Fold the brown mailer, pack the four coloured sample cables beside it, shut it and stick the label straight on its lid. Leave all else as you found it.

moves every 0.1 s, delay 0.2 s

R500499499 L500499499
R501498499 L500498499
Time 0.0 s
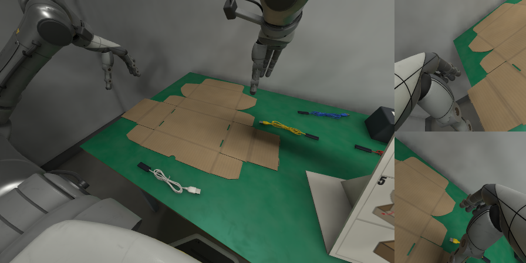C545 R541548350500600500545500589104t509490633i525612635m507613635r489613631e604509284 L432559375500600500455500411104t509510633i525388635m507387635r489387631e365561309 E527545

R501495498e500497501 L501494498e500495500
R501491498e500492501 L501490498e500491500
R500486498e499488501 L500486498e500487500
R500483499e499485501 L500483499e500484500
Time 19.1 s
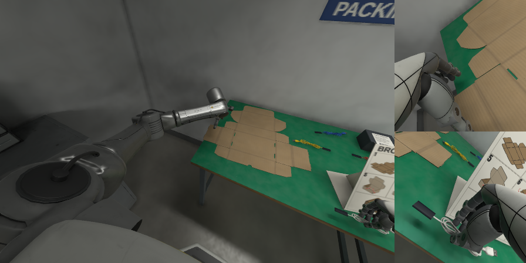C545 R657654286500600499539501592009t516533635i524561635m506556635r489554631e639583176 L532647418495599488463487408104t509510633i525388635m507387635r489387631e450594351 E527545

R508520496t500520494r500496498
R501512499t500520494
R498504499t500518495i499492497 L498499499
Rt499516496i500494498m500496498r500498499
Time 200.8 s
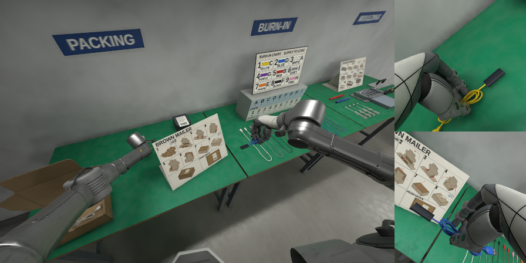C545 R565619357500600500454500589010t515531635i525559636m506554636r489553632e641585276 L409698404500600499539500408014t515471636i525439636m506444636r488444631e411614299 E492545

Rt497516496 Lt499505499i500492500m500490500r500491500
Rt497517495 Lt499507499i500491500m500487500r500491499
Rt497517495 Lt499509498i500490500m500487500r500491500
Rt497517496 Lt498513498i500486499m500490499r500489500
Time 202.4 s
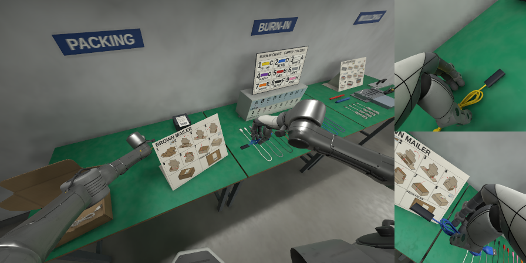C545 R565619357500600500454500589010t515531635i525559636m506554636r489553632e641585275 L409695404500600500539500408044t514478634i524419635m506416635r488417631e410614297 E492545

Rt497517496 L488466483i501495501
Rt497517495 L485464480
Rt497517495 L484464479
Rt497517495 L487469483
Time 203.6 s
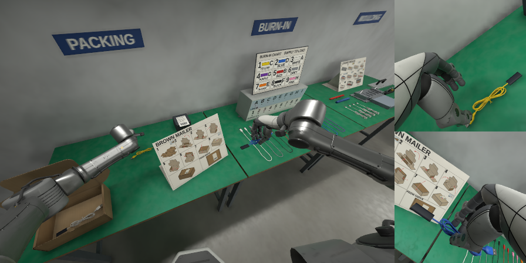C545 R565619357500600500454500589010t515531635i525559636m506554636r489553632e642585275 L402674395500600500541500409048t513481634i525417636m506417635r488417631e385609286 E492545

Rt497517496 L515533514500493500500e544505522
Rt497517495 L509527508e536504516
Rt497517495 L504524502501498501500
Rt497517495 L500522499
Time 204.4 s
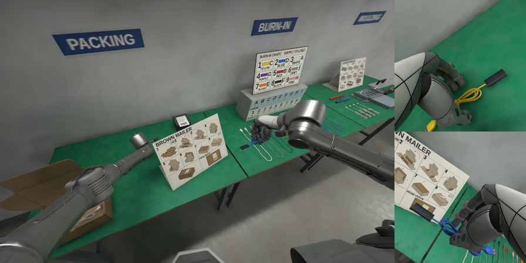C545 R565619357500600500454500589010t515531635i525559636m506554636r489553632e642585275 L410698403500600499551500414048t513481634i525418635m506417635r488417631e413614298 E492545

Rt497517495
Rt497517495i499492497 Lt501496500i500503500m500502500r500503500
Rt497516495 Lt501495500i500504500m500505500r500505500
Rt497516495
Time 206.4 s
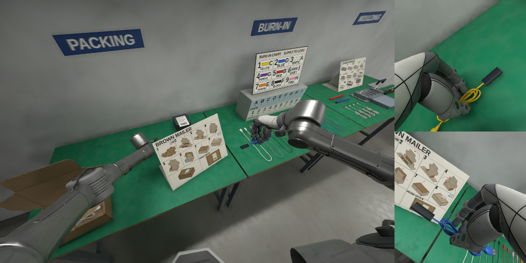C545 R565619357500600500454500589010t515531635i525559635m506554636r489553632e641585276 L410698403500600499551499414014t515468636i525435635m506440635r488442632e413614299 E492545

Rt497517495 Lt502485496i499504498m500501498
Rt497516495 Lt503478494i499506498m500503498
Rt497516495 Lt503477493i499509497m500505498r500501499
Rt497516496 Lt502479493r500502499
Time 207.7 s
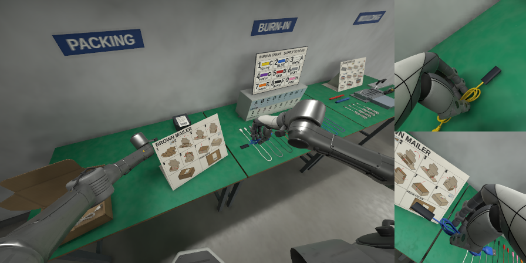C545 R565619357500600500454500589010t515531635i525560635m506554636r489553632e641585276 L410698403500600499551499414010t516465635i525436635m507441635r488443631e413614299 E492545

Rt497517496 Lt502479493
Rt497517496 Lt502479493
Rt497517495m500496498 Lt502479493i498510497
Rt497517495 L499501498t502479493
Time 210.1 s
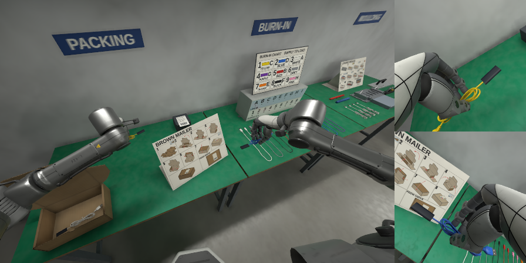C545 R565619357500600500454500589010t515531635i525559636m507554635r489553632e642585275 L413628364498600504548505412010t516465635i525436635m506441635r489443632e368601274 E492545

Rt497517495 L481517445502502501500t501480493r500503499
Rt497517495 L473521450502502501500t501480493
Rt497517495 L466526455502501502500t501480494
Rt497516495 L463528459502500502500t501480494r500504498e482480437
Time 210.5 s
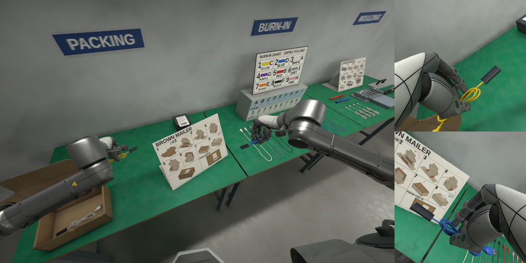C545 R565619357500600500454500589010t515531635i525559636m507554635r489553632e642585275 L409632340496599509545510411010t516465635i525436635m506441635r489443631e359602252 E492545

Rt497516495 L461529462503500501500t501480494
Rt497516496 L461529464503500501500t501480494
Rt497517496 L461529464503500502500t501480494r500503499
Rt497517496 L460529465503500502500t501480494e499479452
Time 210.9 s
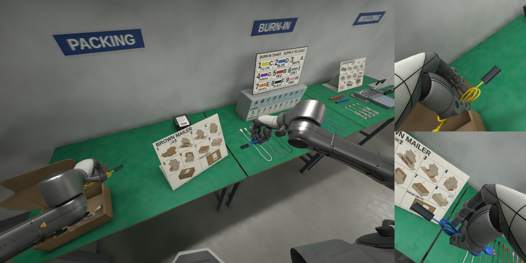C545 R565619357500600500454500589010t515531635i525559636m507554635r489553632e642585276 L394644323494599513543514411010t516465635i525436635m506441635r489444631e351595224 E492545

Rt497517495 L459530466504500502500t501480494e502481457
Rt497517495 L459531470505499502500t501480494r500504498
Rt497517495 L457533477507499503500t501480494
Rt497516496 L459535486507500504500t501480493
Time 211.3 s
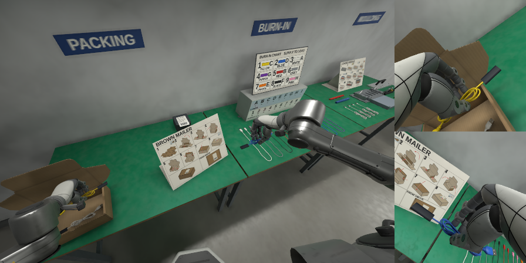C545 R565619357500600500454500589010t515531635i525559636m507554635r489553632e642585276 L376657309492598518543520412010t516465635i525436635m506441635r489443632e351585203 E492545

Rt497516496 L468536499505500503500t501480493r500503499
Rt497516496 L477537510504499502500t501480493e516536503
Rt497517495 L485538516t500480494e515537512
Rt497517495 L491539514t500480494r500504498
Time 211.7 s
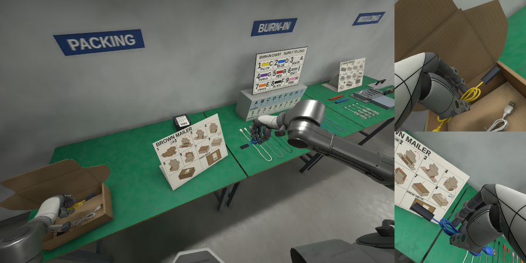C545 R565619358500600500454500589010t515531635i525559636m507554635r489553632e642585277 L360672304488596526542529414010t516465635i525436635m506442635r489444631e357593192 E492545

Rt497517495 L497539508t500480494
Rt497516496 L501535501t500480494
Rt497516496 L501526499500500500500t500480494r500503499
Rt497516496 L501515499t500481494i498509497m500504498
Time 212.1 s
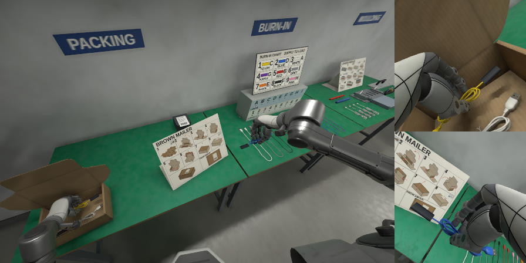C545 R565619357500600500454500589010t515531635i525559636m507554635r489553632e642585276 L355689309487595527542530414010t516465635i525436635m506442635r489444631e365609195 E492545

Rt497517495 L501506500t500483495i499508498
Rt497517495 L501504499t500483495i499509497
Rt497517495 Lt500482494i499511496r500504498
Rt497516496 Lt500481494m500506497
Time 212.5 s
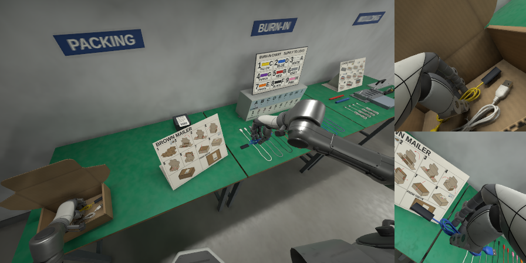C545 R565619357500600500454500589010t515531635i525559636m507554635r489553632e641585277 L354696309486595527542530414010t516464635i525435636m506441635r489443632e370615197 E492545

Rt497516496 Lt500489497i499507498m500503499r500503499
Rt497516496 L501502499t500498500i500501500m500501500r500501500
Rt497517495 Lt500501500i500499500m500499500r500499500
Rt497517495 L501501499
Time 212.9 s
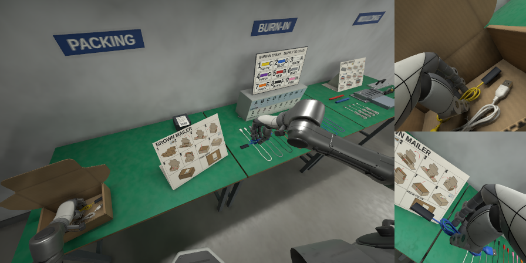C545 R565619358500600500454500589010t515531635i525559636m507554635r489553632e641585277 L354696309487595527542530414010t516464635i525435636m506440636r489442632e369615197 E492545

Rt497517496 L501500499t500502500i500500499m500499500r500499500
Rt497516496 Li500500499
Rt497516496 L501499498t499506500i500497500m500496500r500496500
Rt497517495 L501498498t499509500i499493500m500490499r500491500
Rt497517495 L501493498t498513500i499490500m500486499r500488499
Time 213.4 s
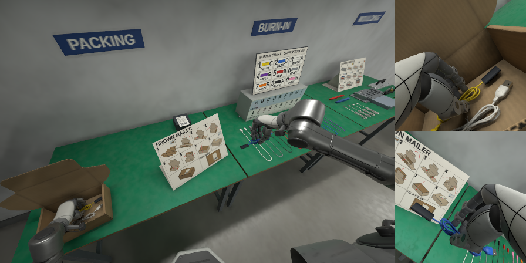C545 R565619357500600500454500589010t515531635i525559636m507554635r489553632e642585276 L355696309487595527542530414013t516465635i526433635m506438636r488440632e370615196 E492545

Rt497517495 L502484498t498513499m500489500r500486499e489486498
Rt497516496 L503472495499500500500t499505499i500497500e480473498
Rt497516496 L505460490496499498500t500499500r500495500e470456499
Rt497516496 L508451487493498496500t501496501i500501500e464442503
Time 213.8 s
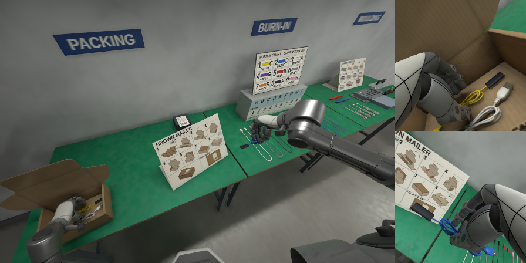C545 R565619357500600500454500589010t515531635i525559636m507554635r489553632e642585276 L355693308487595527542530414037t514477634i525423635m506425635r488428631e368612195 E492545

Rt497517495 L514446487491498495500e463434509
Rt497517495 L521448494490500495500t500498500e468437518
Rt497517495 L530453509491502496500e476454529
Rt497516496 L537458521493504497500e483472537
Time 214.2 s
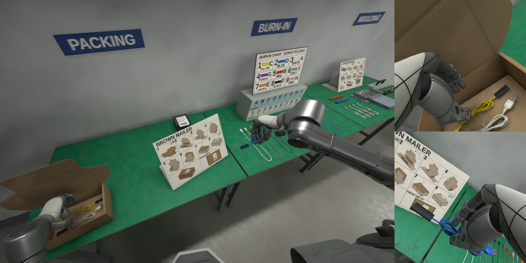C545 R565619357500600500454500589010t515531635i525559636m507554635r489553632e642585276 L359673303491598519545521413036t514476634i525423635m506423635r488423631e354590196 E492545

Rt497516496 L540460527494505498500e487483540
Rt497516496 L540461528494506498500
Rt497517496 L540460527494506497500
Rt497517496 L539460527494507497500
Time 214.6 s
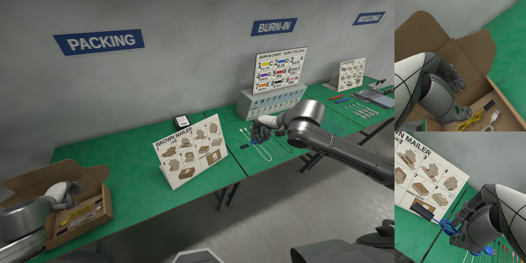C545 R565619357500600500454500589010t515531635i525559636m507554635r489553632e642585276 L373656310496599509542510410035t514475634i525423635m506423635r488423631e347576209 E492545

Rt497517495 L537459529495509498500
Rt497517495 L535459531497511499500
Rt497517495 L533459532499513499500
Rt497516495 L532459533499515499500
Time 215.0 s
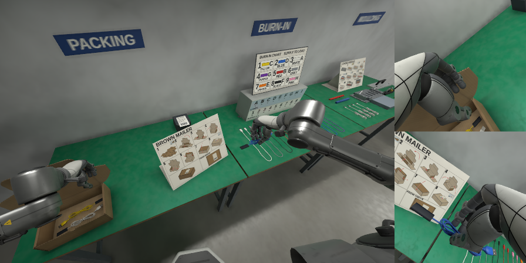C545 R565619357500600500454500589010t515531635i525559636m507554635r489553632e642585276 L390639322499600501532501405035t514475634i525423635m506423635r488423631e345575227 E492545

Rt497516496 L531460535500516499500
Rt497516496 L527466539501516499500
Rt497516496 L521478547501514499500
Rt497517496 L514489546500510500500
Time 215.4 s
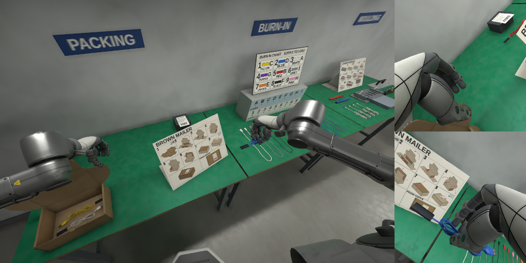C545 R565619357500600500454500589010t515531635i525559636m507554635r489553632e642585276 L404622336500600499512499401035t514475634i525423635m506423635r488423631e346573245 E492545

Rt497517495 L507496527500505500500
Rt497517495
Rt497517495 L499499497502500499500
Rt497516496
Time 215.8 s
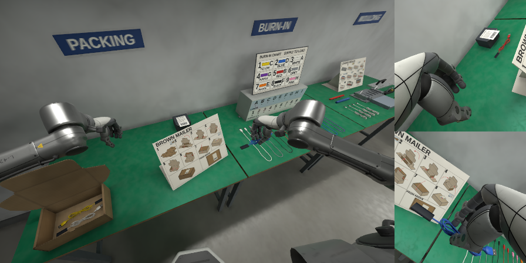C545 R565620357500600500454500589010t515531635i525559636m507554635r489553632e641585275 L410616353500600498496498400035t514475634i525423635m506423635r488423631e350575261 E492545

Rt497516496
Rt497516496
Rt497517495
Rt497517495 L500501500
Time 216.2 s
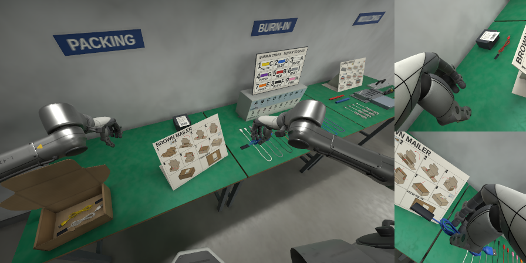C545 R565619357500600500454500589010t515531635i525559636m507554635r489553632e642585276 L410616353500600500496500400035t514475634i525423635m506423635r488423631e350575261 E492545

Rt497517496
Rt497516496
Rt497516496
Rt497517495
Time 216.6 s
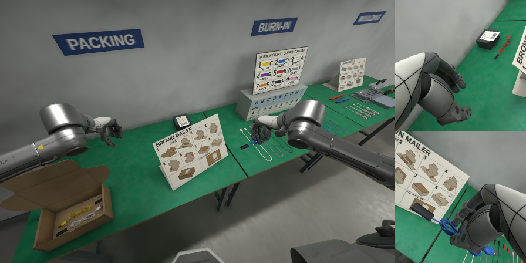C545 R565619357500600500454500589010t515531635i525559636m507554635r489553632e642585275 L410617353500600500496500400035t514475634i525423635m506423635r488423631e350575260 E492545

Rt497517495 Le500496503
Rt497517495 Le497483503
Rt497516496 Le496469505
Rt497516496 Le496462505
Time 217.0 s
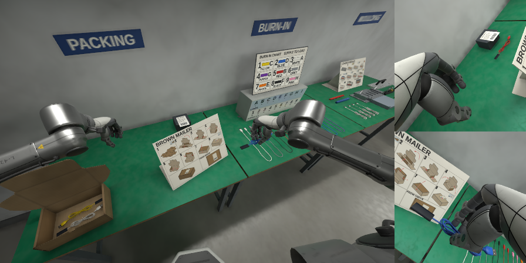C545 R565619357500600500454500589010t515531635i525559636m507554635r489553632e642585275 L410617353500600500496500400035t514475634i525423635m506423635r488423631e350574261 E492545

Rt497516496 L500499498500500500500e497462505
Rt497517495 Le499464506
Rt497517495 Le500468506
Rt497517496 Le502468506
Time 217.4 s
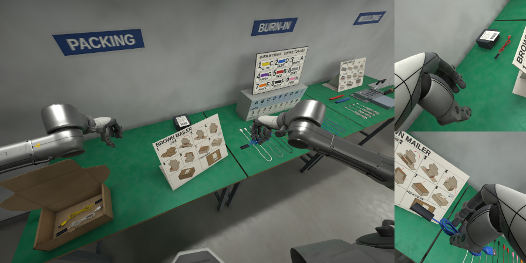C545 R565619357500600500454500589010t515531635i525559636m507554635r489553632e642585275 L410617353500600500496500400035t514475634i525423635m506423635r488423631e348560262 E492545

Rt497516496 Le503471506
Rt497516496 Le504471507
Rt497517495 Le505473507
Rt497517495 Le506473508
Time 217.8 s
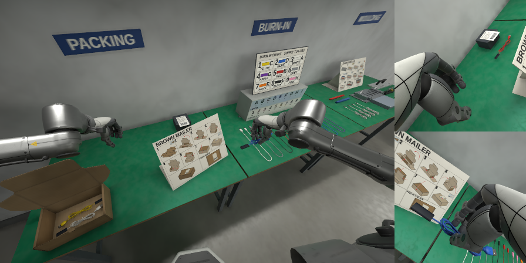C545 R565619357500600500454500589010t515531635i525559636m507554635r489553632e642585275 L410616353500600500496500400035t514475634i525423635m506423635r488423631e349546264 E492545

Rt497517495 L500500499e507476508
Rt497516496 Le505483506
Rt497516496
Rt497516496
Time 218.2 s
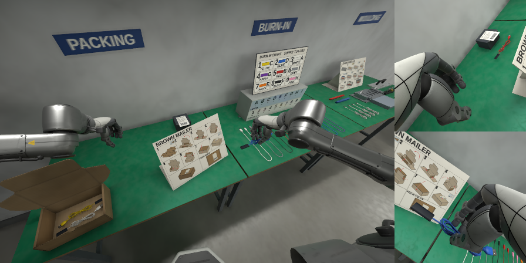C545 R565619357500600500454500589010t515531635i525559636m507554635r489553632e642585275 L410616353500600500496500400035t514475634i525423635m506423635r488423631e351534267 E492545

Rt497517495
Rt497517495
Rt497517496 B500500499
Rt497516496 B502500492
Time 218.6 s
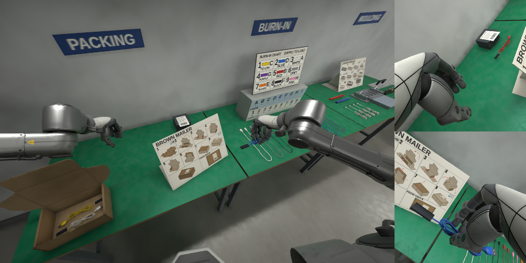C545 R565619357500600500454500589010t515531635i525559636m507554635r489553632e642585275 L410616353500600500496500400035t514475634i525423635m506423635r488423631e352533267 E492545

Rt497516496 B506500479
Rt497517495 B510499465
Rt497517495 B514499453
Rt497517495 B517499443
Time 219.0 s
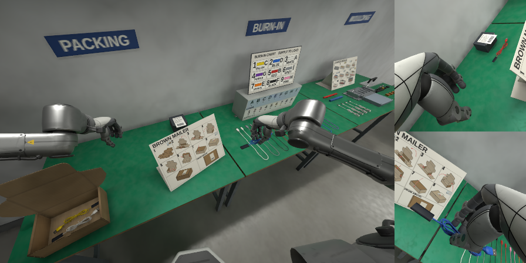C545 R565619357500600501454500589010t515531635i525559636m507554635r489553632e641585278 L410616354500600500496500400035t514475634i525423635m506423635r488423631e351533265 E492545

Rt497516496i498493497 B519499434
Rt497516496 B520498428
Rt497516496 B521498425
Rt497517495 B522498425
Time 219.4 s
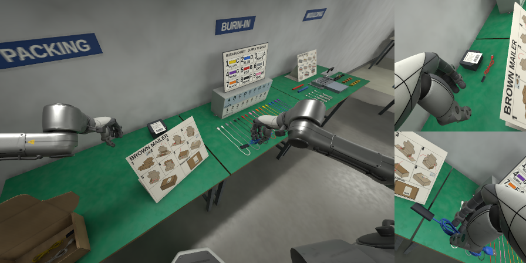C545 R565619357500600500454500589010t515531635i525559636m507554635r489553632e640585278 L410617353500600499496499400035t514475634i525423635m506423635r488423631e351533262 E492545

Rt497517495 B521498428
Rt497516495 B519498433
Rt497516496 B517498441
Rt497516496 B514499451
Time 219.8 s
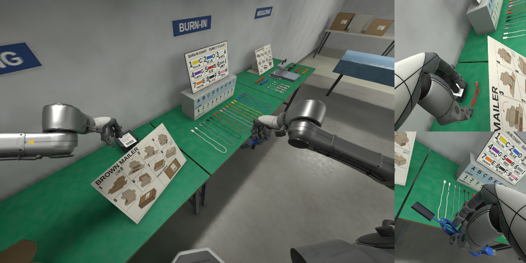C545 R565619357500600500454500589010t515531635i524560635m507554635r489553632e640585277 L410617353500600499496499400035t514475634i525423635m506423635r488423631e351533262 E492545

Rt497516496 B510500464
Rt497516496 B506500478
Rt497516495 B503500490
Rt497516496
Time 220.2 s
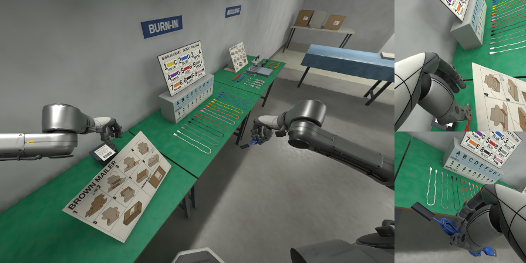C545 R565619356500600500454500589010t515531635i524560635m507554635r489553631e641585275 L410616353500600499496499400035t514475634i525423635m506423635r488423631e351533265 E492545

Rt497516496
Rt497516496
Rt497516496
Rt497516496
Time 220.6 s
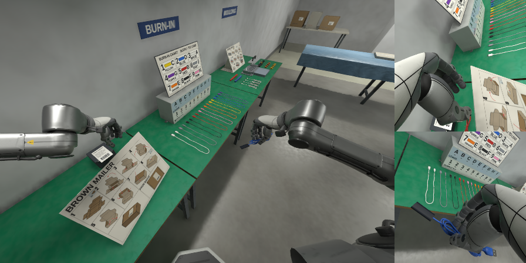C545 R565619357500600500454500589010t515531635i524560635m507554635r489553631e642585275 L410616353500600500496500400035t514475634i525423635m506423635r488423631e352533267 E492545

Rt497516496
Rt497516496
Rt497516496
Rt497516496
Rt497517496 L496500498500498500500
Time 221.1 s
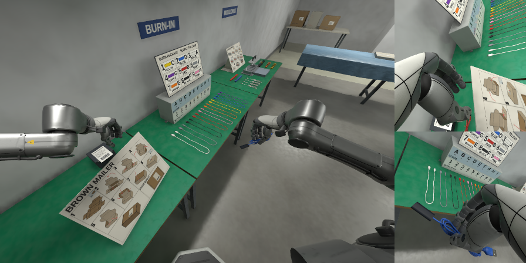C545 R565619357500600500454500589010t515531635i524560635m507554635r489553631e642585275 L410616353500600500496500400035t514475634i525423635m506423635r488423631e352533267 E492545

Rt497517496 L481501497501489498500
Rt497516496 L465501495501480497500
Rt497516496 L458502493502476496500
Rt497516496 L457502493502475496500
